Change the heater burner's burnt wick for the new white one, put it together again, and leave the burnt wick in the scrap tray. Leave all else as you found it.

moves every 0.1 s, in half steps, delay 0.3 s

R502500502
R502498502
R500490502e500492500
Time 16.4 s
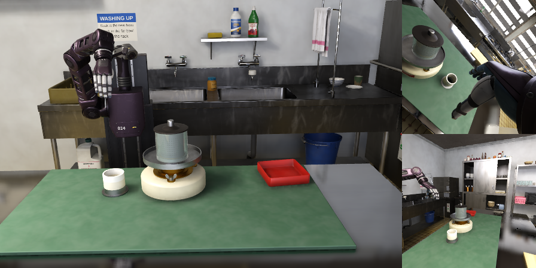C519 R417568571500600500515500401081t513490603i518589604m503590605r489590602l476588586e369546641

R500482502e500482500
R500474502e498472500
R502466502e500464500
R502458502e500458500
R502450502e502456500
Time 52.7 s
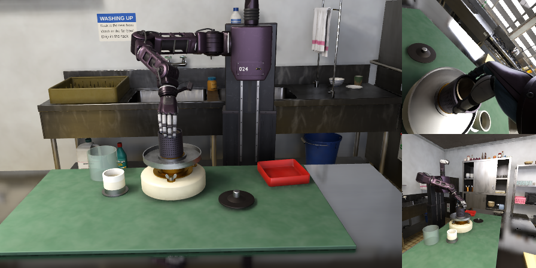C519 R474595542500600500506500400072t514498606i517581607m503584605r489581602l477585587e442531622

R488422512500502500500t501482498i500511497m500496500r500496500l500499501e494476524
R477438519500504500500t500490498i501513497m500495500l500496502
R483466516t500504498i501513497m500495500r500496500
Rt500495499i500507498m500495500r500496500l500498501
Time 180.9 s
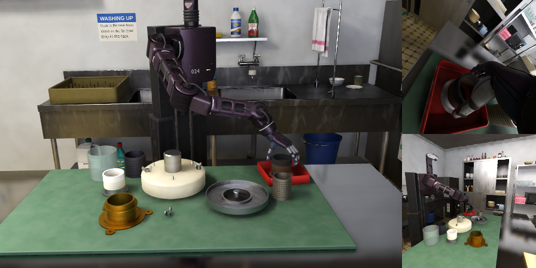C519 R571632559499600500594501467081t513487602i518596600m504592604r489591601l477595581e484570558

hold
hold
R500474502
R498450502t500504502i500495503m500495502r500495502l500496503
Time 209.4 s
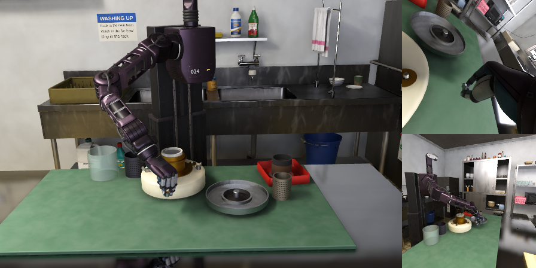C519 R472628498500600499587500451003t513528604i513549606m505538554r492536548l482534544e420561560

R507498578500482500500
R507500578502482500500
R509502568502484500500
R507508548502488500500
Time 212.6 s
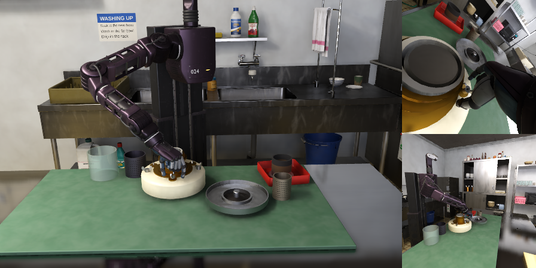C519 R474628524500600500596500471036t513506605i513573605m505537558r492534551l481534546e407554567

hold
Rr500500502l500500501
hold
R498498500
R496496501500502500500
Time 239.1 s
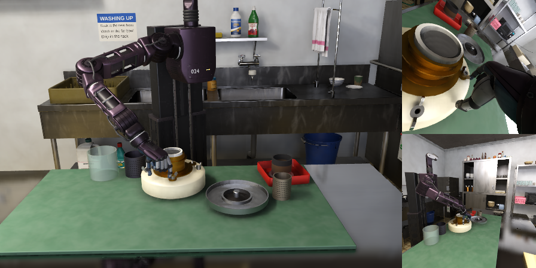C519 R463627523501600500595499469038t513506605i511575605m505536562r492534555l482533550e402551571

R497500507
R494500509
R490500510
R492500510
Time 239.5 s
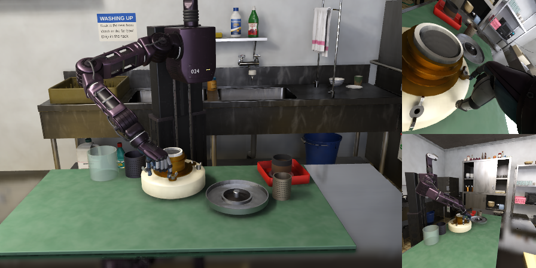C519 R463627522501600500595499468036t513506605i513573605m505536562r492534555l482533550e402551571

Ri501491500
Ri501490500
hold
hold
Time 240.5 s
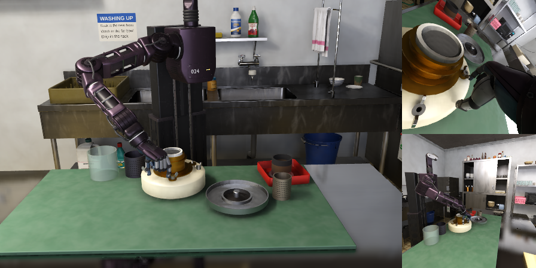C519 R463626522500600500595500468035t513506605i513571605m505536562r492534555l482533550e401551571

R580448515500486500500t499500500i500499500
R597468518500484500500t500503500i500489500
R607482518500482500500t500504500i500490500e551528459
R607486518500480500500i500490500
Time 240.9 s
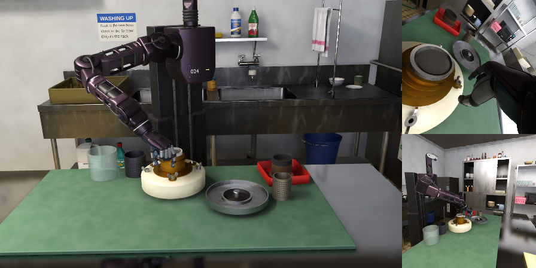C519 R468616523500600500596500472025t513516605i513573606m505536562r492534555l482533550e401548571

R610486519500480500500t500506499i500497499
R610486519500482500500t500501500i500498500
R608486520498482500500i500499500
R606488520498482500500
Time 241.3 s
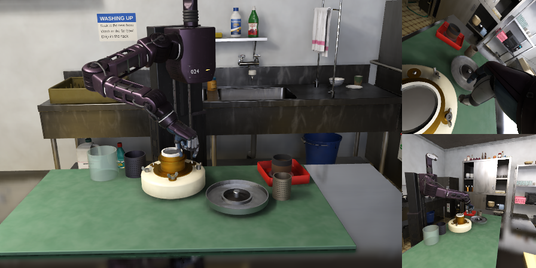C519 R489611527500600500599500485018t513518605i513562606m505536562r492534555l482533550e411554563

R585494518500484498500
R560502513500488498500
R532504508
hold
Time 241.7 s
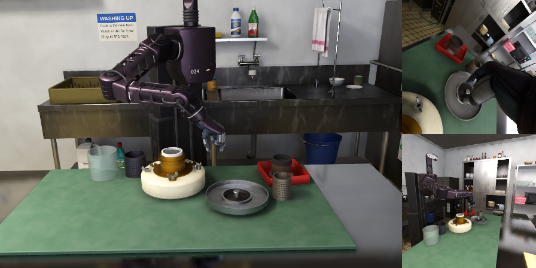C519 R511608530499600500600501498016t513520605i513560606m505536562r492534555l482533550e428559555

hold
R500498502
hold
B500501498
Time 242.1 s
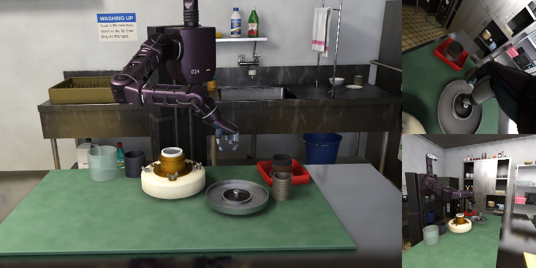C519 R520609532500600500600500503016t513520605i513560606m505536562r492534555l482533550e435562553

B501506491
B502513479
B503521467
B504528456
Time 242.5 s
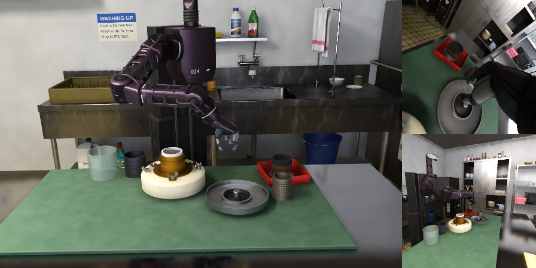C519 R519609531500600500600500503016t513520605i513560606m505536562r492534555l482533550e435562553

B505535445
B507540436
B508543432
B508547426
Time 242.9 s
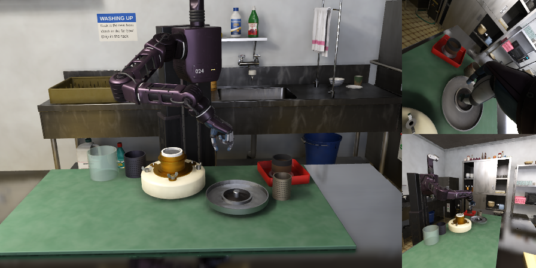C519 R514609532500600500600500492016t513520605i513560606m505536562r492534555l482533550e433562561

B508547425
B509547425
B509546427
B508544430
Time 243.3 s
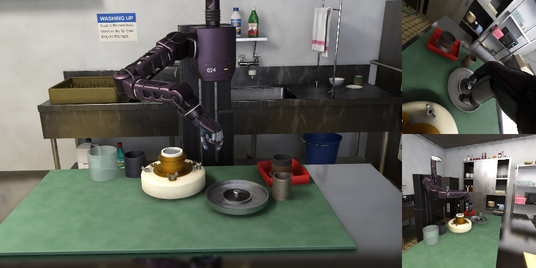C519 R505609535500600500596500470016t513520605i513560606m505536562r492534555l482533550e432562580

B507539437
B506535445
B504528456
B503521466
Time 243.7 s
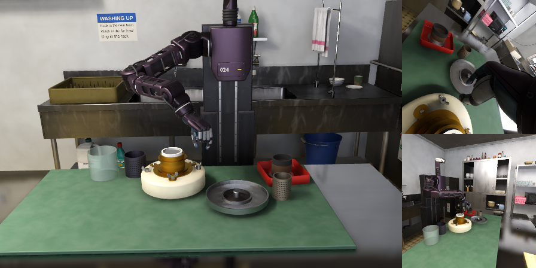C519 R497609539500600500587500450016t513520605i513560606m505536562r492534555l482533550e436562599

B502513479
B500506491
hold
hold
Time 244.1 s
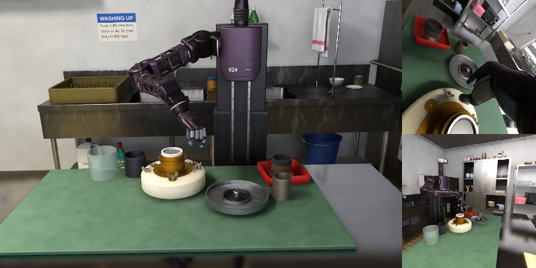C519 R493609542500600500580500440016t513520605i513560606m505536562r492534555l482533550e440562611

hold
hold
hold
hold
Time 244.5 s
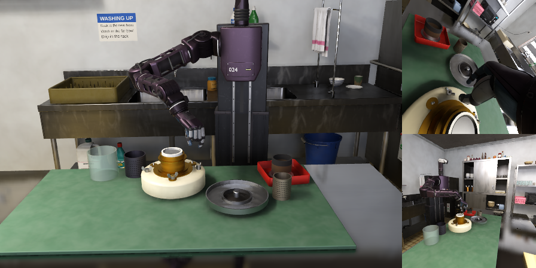C519 R492609543500600500579500439016t513520605i513560606m505536562r492534555l482533550e441562613

hold
R505520503
R509544504
R509558504
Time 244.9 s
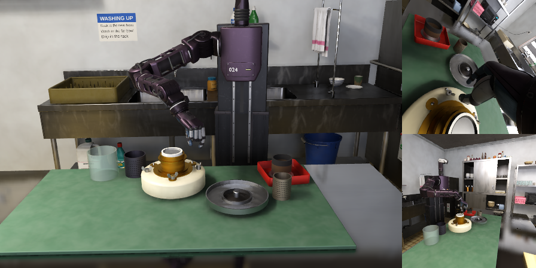C519 R493609543500600500579500439016t513520605i513560606m505536562r492534555l482533550e441562613

R507554503500498500500
R505534503
hold
hold
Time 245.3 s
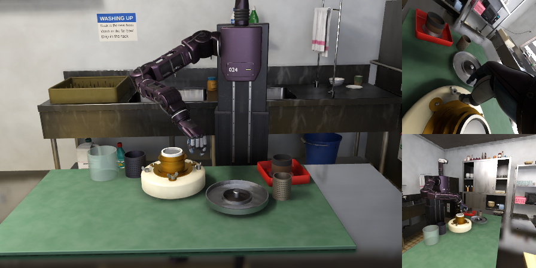C519 R494618543500600500580500439016t513520605i513560606m505536562r492534555l482533550e442565613

hold
hold
R504516501
R507534503502502500500t500501500i500498500
R507542505t500506499i500494499m500500499
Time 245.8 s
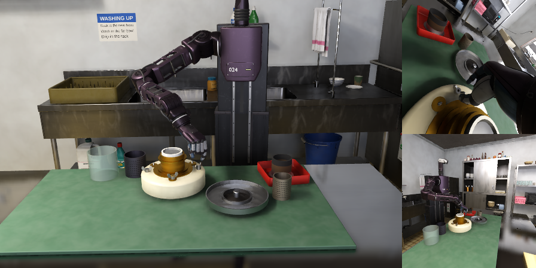C519 R494621543500600500580500440016t513520605i513560606m505536562r492534555l482533550e443567613

R505538503t500503500i500496500m500501500
R504524501t500505499i500495499
R502508500498500502500t500499500i500501500m500500501
Rt499500500i499500500
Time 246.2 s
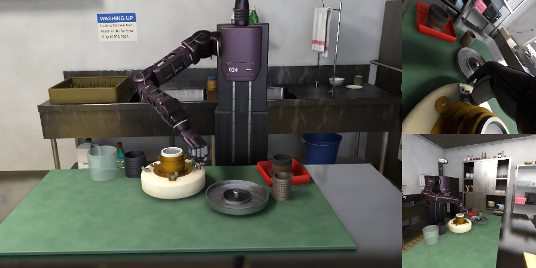C519 R495626544500600501579500439014t513521605i513558605m505536562r492534555l482533550e444570613

Rt500503500i500497500
R502500502500500500500t500504500i500496500
Rt500504500i501496500
Rt500504500i501496500
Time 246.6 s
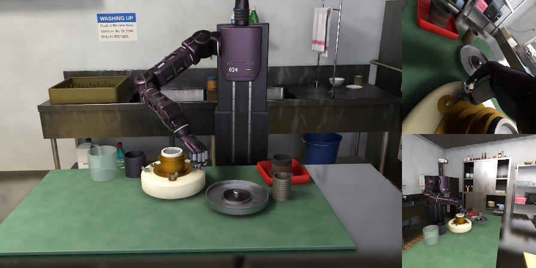C519 R495629544500600500580500439010t513523604i513556605m506537563r492534555l482533550e445571613

Rt500502499i500498499
Rt501506498i501494498m500500498r500500499l500500499
Rt501509497i501491497m500500497r500500498l501500498
Rt501505499i501495499
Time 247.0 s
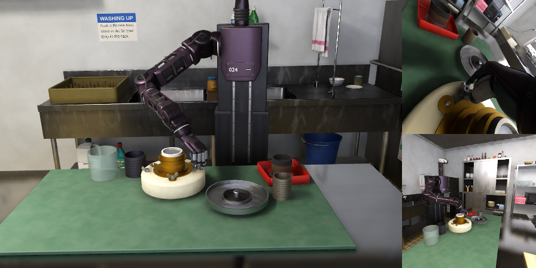C519 R495629544500600500580500439006t513526605i513553605m506536563r492534555l482533550e445571613

Rt500504499i500496499m500500497r500500498l501500498
Rm500500497r500500498l500500498
Rr500500498
Rm500500498r500501498l500501499
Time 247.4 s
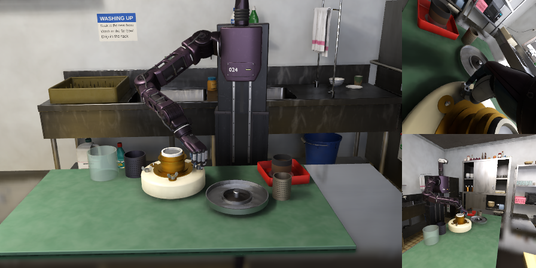C519 R495630544500600500580500439005t513527604i513551605m506536560r492534553l483533548e445571613

hold
hold
R500486502
R501472504
R496470513
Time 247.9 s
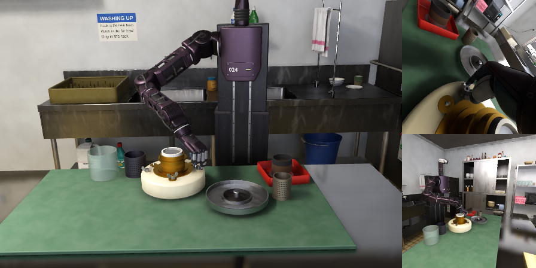C519 R495630544500600500580500439005t513527604i513552605m506537557r492535551l482533546e445571613

R490476524
R485488538
R482496542
R483502538
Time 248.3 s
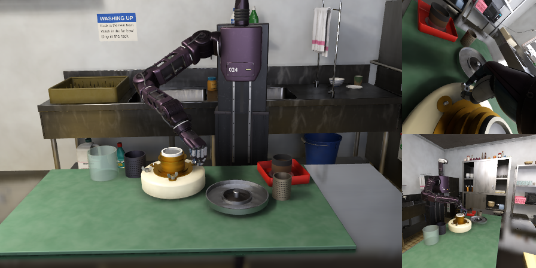C519 R494626545500600500580500439005t513527604i513552605m506537557r492535551l482534546e444569614

R489506529
R495506517
hold
hold
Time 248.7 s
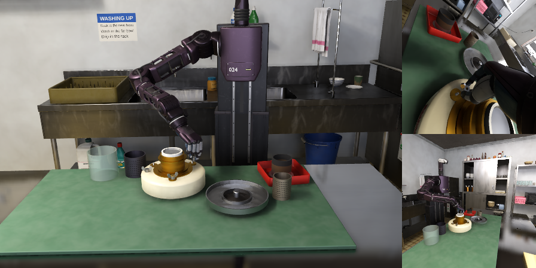C519 R490624552500600500579500439005t513527604i513552605m506537557r492535551l482534546e439567621

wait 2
R502502502
R502504502t502504499l500500499
R502504502
R502504500
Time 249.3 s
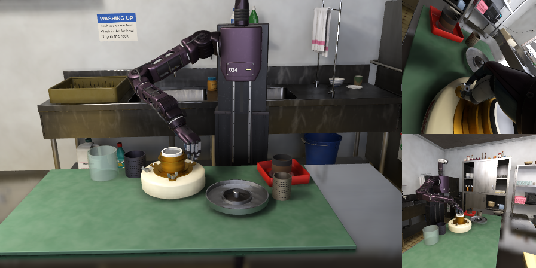C519 R489625554500600500580500439005t513527604i513552605m506537557r492535551l482534546e438567623

R502506500
R502508500
R502508502
hold
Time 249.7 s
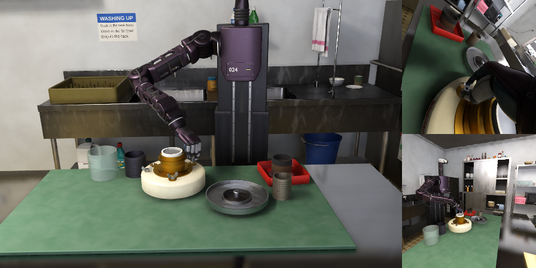C519 R489626554500600500580500439005t514527604i513552605m506537557r492535550l482534545e438567623

hold
hold
Rt500502500i500498500
Rt500499500i500500501
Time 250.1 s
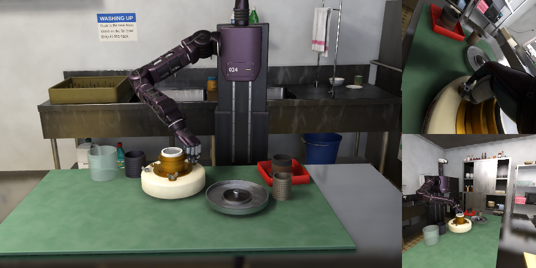C519 R489628554500600500580500439006t514526604i513552606m506537557r492535550l482534545e438568622

Rt500498500i500502500
Rt500496500i500504500
Rt500490500i500511499m500500502r500500501l500500501
Rt500481500i500519500r500499502l500499502
Rt499484500i500517500m500501503r500498503
Rt499489500m500500504l501499502
Rr500500502l500500501
Rl500500501
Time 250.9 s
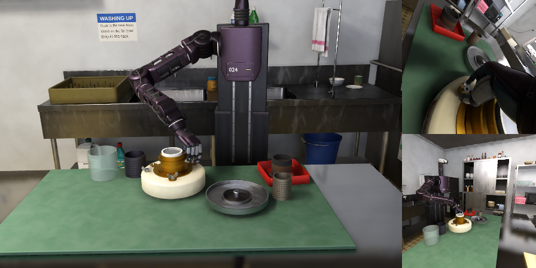C519 R489628554500600500580500439020t514517605i513562605m506536558r492535551l482533546e438568622

Rr500500501l500500501
Rr500500502l500500501
Rl500500501
Rl500500501
R504498501500508500500
R505498505498524502500
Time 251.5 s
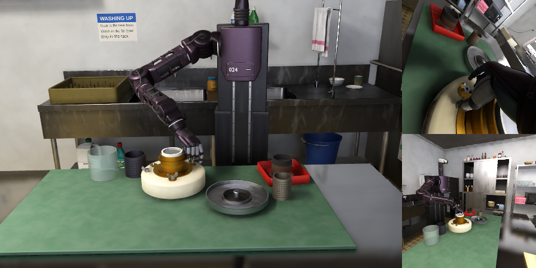C519 R489628554500600500580500439037t513506605i513573605m506536562r492533555l482532549e438568622

R503498507498536502500
R506496509498540502500
R505496507498538502500
R505496507498538502500
